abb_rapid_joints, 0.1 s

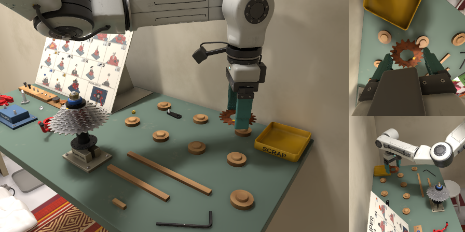R joints -43 57 81 78 -56 -91 13, 848 -14 92, 0 0 -100, -70 -71 0, 78. Torso joints 543. Base. Camera 363 -317 395, 60 63 -48, 71 -70 -2
MoveAbsJ [-43.0,57.3,80.8,77.7,-56.2,-91.2,12.7], vmax, fine, tool0;
g_MoveTo 78.4;
Set_torso [543.4];
Set_base [0.0,0.0,0.0];

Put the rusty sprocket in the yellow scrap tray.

MoveAbsJ [-33.2,59.6,76.3,67.1,-56.9,-89.7,13.4], vmax, fine, tool0;
g_MoveTo 68.4;
Set_base [0.1,0.0,0.0];
